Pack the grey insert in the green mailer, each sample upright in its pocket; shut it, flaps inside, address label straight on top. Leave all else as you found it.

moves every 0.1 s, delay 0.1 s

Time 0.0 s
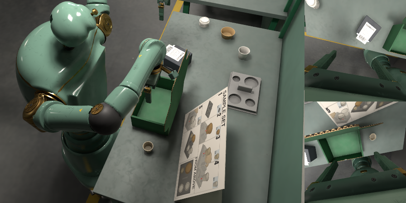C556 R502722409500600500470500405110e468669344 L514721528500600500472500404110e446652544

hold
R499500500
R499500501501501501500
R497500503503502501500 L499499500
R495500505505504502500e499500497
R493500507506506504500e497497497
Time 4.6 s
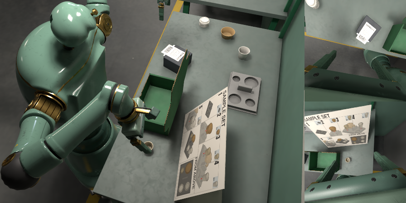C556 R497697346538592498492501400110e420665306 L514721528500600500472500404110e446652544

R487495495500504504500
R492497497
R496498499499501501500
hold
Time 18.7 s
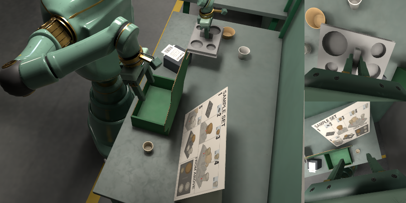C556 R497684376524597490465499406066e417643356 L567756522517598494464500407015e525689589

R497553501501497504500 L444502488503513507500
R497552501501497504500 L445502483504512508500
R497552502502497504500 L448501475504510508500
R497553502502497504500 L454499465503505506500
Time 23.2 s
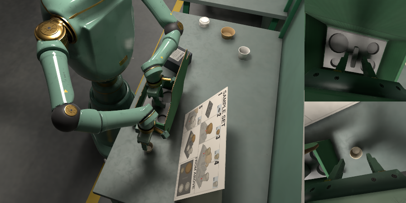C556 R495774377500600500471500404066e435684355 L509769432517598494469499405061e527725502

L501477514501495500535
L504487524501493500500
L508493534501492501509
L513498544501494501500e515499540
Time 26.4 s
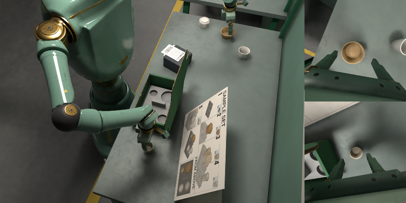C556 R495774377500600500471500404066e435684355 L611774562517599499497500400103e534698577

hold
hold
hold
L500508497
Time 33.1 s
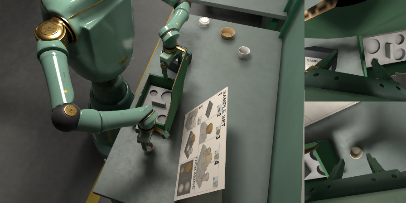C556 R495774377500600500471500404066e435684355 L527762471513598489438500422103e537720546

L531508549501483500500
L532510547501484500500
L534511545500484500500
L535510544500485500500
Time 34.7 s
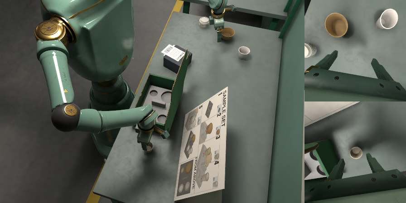C556 R495774377500600500471500404066e435684355 L593767541517599501504500400103e530691584

L540504538501491499500
L535509538501491499500
L522514530501492499500
L510516521501494499500
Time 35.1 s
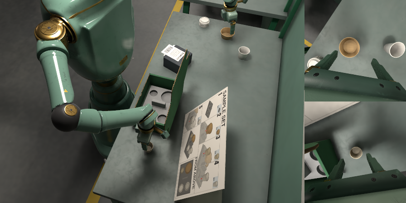C556 R495774377500600500471500404066e435684355 L610768556516599503518500402103e534696577

L503511511
L500504504
hold
hold
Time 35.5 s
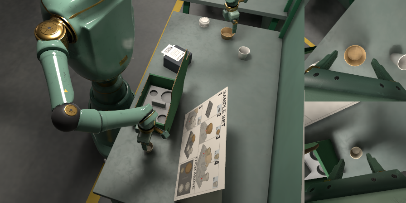C556 R495774377500600500471500404066e435684355 L613773562517598504523500403103e535699575

L498509498
L498518498
L498523498
L499523499
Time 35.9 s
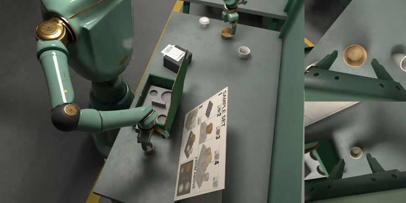C556 R495774377500600500471500404066e435684355 L612778562517598504523500403103e535702572

L499521499
L499517500
L499510500
hold
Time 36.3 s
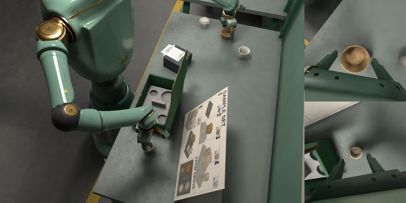C556 R495774377500600500471500404066e435684355 L612785561517598504523500403103e536705569

hold
L500499501500500500472
hold
hold
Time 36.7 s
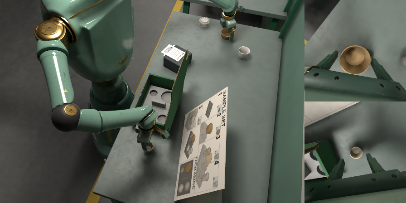C556 R495774377500600500471500404066e435684355 L612786561517598504523500403085e536706569

hold
hold
hold
L500493500
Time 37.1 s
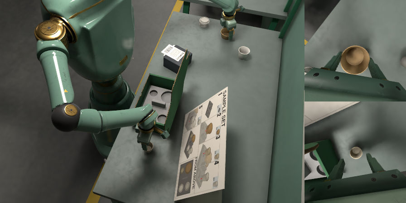C556 R495774377500600500471500404066e435684355 L612786561517598504523500403076e536706568

L500486500
L500484500
L499487500
L500492500
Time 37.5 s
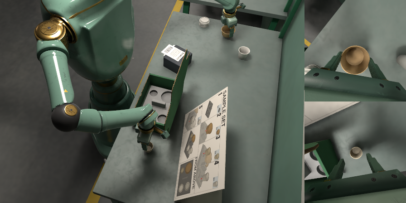C556 R495774377500600500471500404066e435684355 L612781561517598504523500403075e536704571

hold
hold
hold
L496493496500505500500
L493487490500510500500
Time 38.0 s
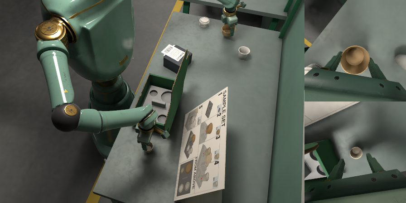C556 R495774377500600500471500404066e435684355 L612780561517598504522500402076e535702573

L489482486500514500500
L484480481499517500500
L478479478499519500500
L472480476500519501500
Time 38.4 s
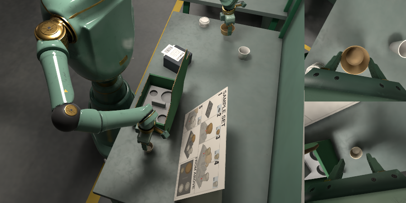C556 R495774377500600500471500404066e435684355 L608773556518598501504500400076e533698578

L465481473501517503500
L459482470501515505500
L456484469501513506500
L455486469501512506500
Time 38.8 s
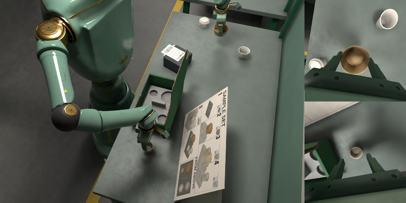C556 R495774377500600500471500404066e435684355 L593765544515599498478501402076e529689586

L454487469501511505500
L454488469501511505500
L454489468501510505500
L455490467501510505500
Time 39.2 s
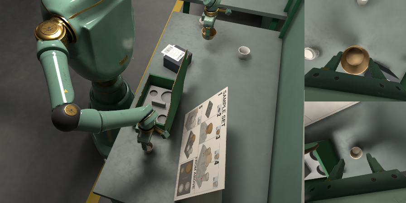C556 R495774377500600500471500404066e435684355 L574760531508600499462502407076e528685588

L456491465502510505500
L457492463502510505500
L459492461501510504500
L461493460499510502500
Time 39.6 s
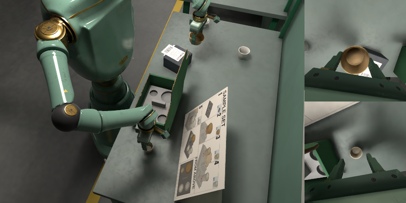C556 R495774377500600500471500404066e435684355 L556756517502600501449501414076e531691584

L464494458498509500500
L466494456497508498500
L468495455497508497500
L469496454497508497500
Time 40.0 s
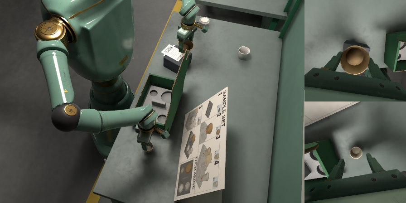C556 R495774377500600500471500404066e435684355 L540753499502600498438500422076e536701572

L471496452497508498500
L472497451496509498500
L474500450496509497500e504521447
L476504450496509496500e498521447
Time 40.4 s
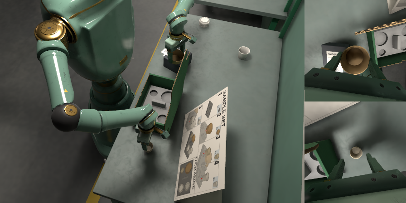C556 R495774377500600500471500404066e435684355 L528752479506600493428499430076e541711551

L480509450496510496500e492521450
L484514451496510497500e486522456
L492524455497508499500
L499531462498506500500
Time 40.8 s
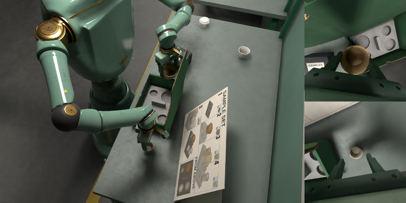C556 R495774377500600500471500404066e435684355 L519756457510599487419500441076e539720530

L505529475499504500500
L508523487
L506513495499501499500
hold
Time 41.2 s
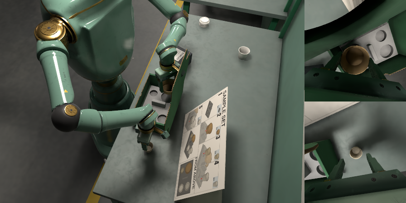C556 R495774377500600500471500404066e435684355 L520767445509599486416500446076e532726522

hold
hold
hold
hold
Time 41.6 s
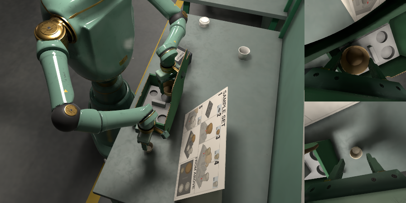C556 R495774377500600500471500404066e435684355 L521769445510598485415500447076e531727522

L499511501
L498522501
L498527501
L499527501
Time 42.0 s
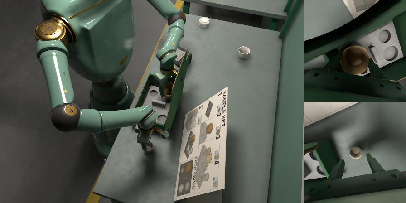C556 R495774377500600500471500404066e435684355 L521775445509599486415500447076e530729523

L500522501
L500515500
L500511500
L500510500500500500510
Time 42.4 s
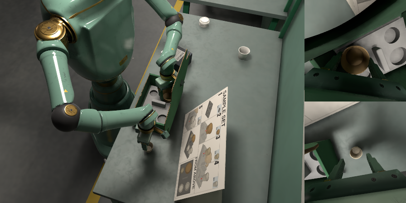C556 R495774377500600500471500404066e435684355 L521783445509599486415500447076e526732524

L500506500
hold
hold
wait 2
R500508499 L499489501
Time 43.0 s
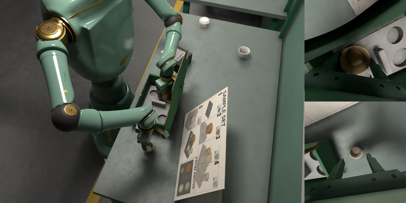C556 R495774377500600500471500404066e435684355 L521786445509599486415500447085e526732524

R500517499 L500476501
R499521499 L500464500
R499521499 L500458499
R500519500 L500462499
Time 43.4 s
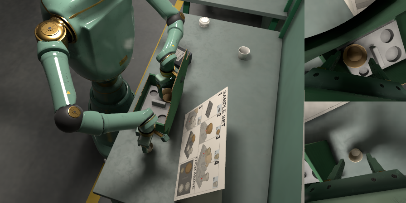C556 R495781376500600500471500404066e436687356 L521774445509598485415500447086e528730524

R500516500 L500473500
R500509500 L500486500
hold
L499499500
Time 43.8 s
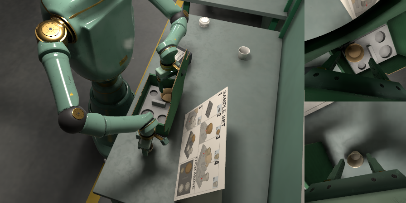C556 R495787376500600500471500404066e437691357 L521765445510598485415500447086e533726522

R500499500500500500473
hold
hold
hold
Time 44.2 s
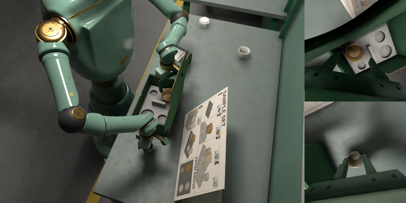C556 R495787376500600500471500404042e437691357 L521765445509599486415500447086e533725521

hold
hold
R499487501 L498497512499499500497
R499474503 L497495526
R497462507 L501495541499498499500e503499539
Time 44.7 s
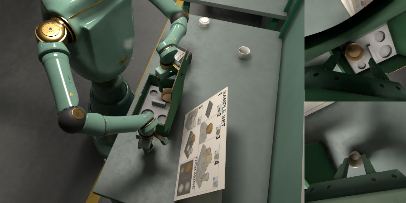C556 R495785376500600500471500404040e437690357 L520764446509598485416500446082e533725523

R495455511 L508495549499498499500e502496550
R496454519 L516497551499498499500
R497458527 L522499551499498499500
R499468537501500502500 L526500549499499499500
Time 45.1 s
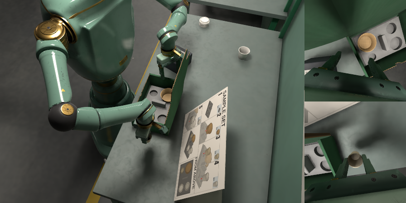C556 R493767381501600500471500404041e433680354 L523762465511598483417500444083e534723543

R501478545501500503500 L529501547499499499500
R503487549501500504500 L532502546499499499500
R505492551501500504500 L533502545499499499500
R505497552501500504500 L535502543499500498500
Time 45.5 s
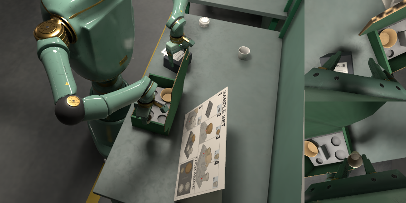C556 R494757399498600501471500404041e442675357 L535763486513597482418500443083e532712568

R506500551501500503500 L538502540499500498500
R511504549501500500500 L540502537498499499500
R514509547500501497500 L542502535498499499500
R513515546499501495500 L545501532499498498500
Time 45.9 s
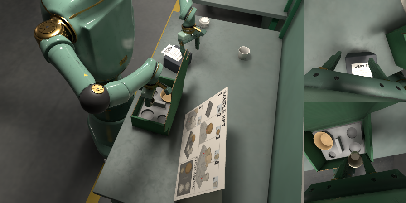C556 R497757421494600501471499404041e459675366 L551764503514597480418500442083e529697583

R509519546499501495500 L548501528498497498500
R505519545 L550500523498495497500
R501517543500500498500 L551500519497493497500
R499514535 L553500515497492497500
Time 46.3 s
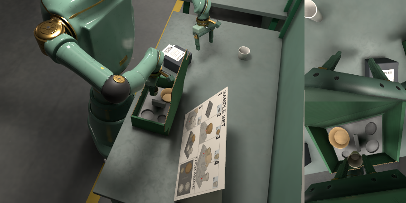C556 R502764440499600500470499405041e473681380 L572764515518596478421500439083e528690587

R499509525 L554500511497492496500
R499504512 L554499507498492496500
L554499504498492496500
L555500501497491496500
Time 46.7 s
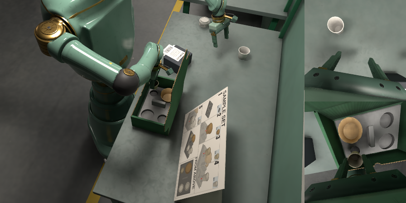C556 R501768452500600499470499405041e478685389 L595764520524594476429501430083e531695582

R500500500 L555501500497490496500
L555503499497489496500
L551506497497489495500
L533511494497491495500
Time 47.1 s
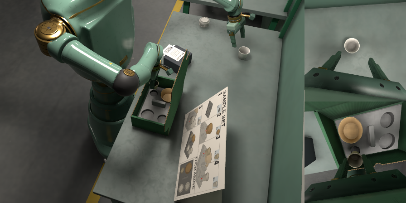C556 R501768452500600500470500405041e478685389 L619765521532591475439500421083e538704568

L515513492498493495500
L504509494
hold
hold
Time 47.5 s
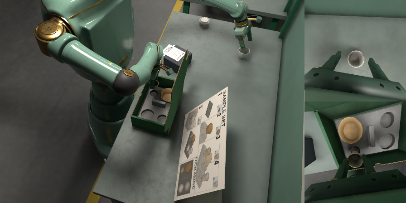C556 R501768452500600500470500405041e478685389 L629769519539589475447500415083e541707559

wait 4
L499499500
hold
hold
hold
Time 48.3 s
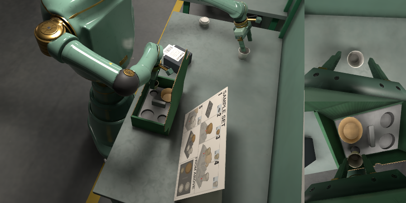C556 R501768452500600500470500405041e478685389 L628769519540588476447500415083e540707559

R499511500
R498522500
R498526500
R499525500
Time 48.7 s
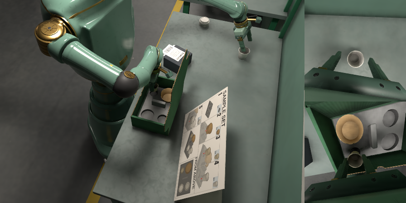C556 R501775452500600500470500405041e478688390 L628769519540588476447500415083e540707559

R500521500 L500499500
R500515500
R500511500
R499510500500500500508
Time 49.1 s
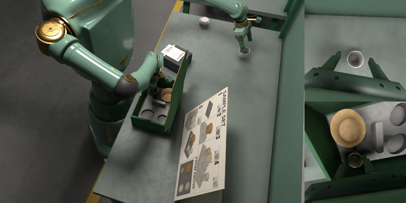C556 R501783452500600500470500405041e476695391 L628769519540588476447500415083e540707559

R499506500
hold
R500500500
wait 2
R500488500 L499507497
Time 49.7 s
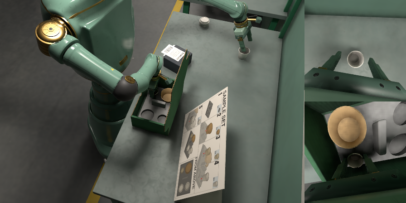C556 R501785451500600500470500405049e476697392 L628769519540588476447500415083e540707559

R500476500 L500515495
R500464500 L500519496
R499459500 L499519497
R499464500 L499518499
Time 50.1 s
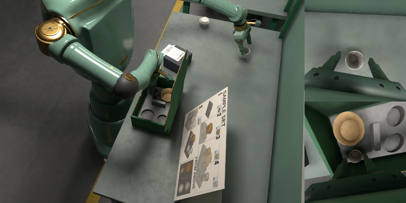C556 R501776452500600500470500405049e477690390 L629775517540588475447500415083e541710555

R499474500 L499515500
R500487500 L499508500
R500495500
L500500500
